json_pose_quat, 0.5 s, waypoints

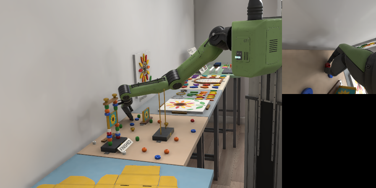R 355 -627 15, -37 8 -93, -20 -98 0, 8, tips 15 31 124, 15 63 126, 6 44 67, -10 41 58. Base. Camera 1208 870 554, -52 -83 -22, -84 54 -6
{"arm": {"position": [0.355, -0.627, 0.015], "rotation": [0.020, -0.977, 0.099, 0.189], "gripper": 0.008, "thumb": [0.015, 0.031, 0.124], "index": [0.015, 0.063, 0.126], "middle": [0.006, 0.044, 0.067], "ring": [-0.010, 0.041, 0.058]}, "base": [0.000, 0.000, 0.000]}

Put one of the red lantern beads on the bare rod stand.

{"arm": {"position": [0.355, -0.627, 0.054], "gripper": 0.000, "thumb": [0.016, 0.038, 0.122], "index": [0.016, 0.056, 0.124], "middle": [0.006, 0.045, 0.065], "ring": [-0.010, 0.042, 0.057]}}
